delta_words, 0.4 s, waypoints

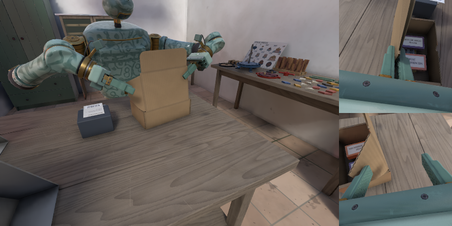R -141 176 501, 83 54 17, 33 -21 -92, 90. L 62 174 651, -67 57 -48, -51 13 85, 6. Base. Camera 365, -1 48 88, 100 1 0

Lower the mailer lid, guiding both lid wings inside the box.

R right 25 down 2 away 30 cw 1 open 1 L down 2 near 1 tipaway 0 close 6
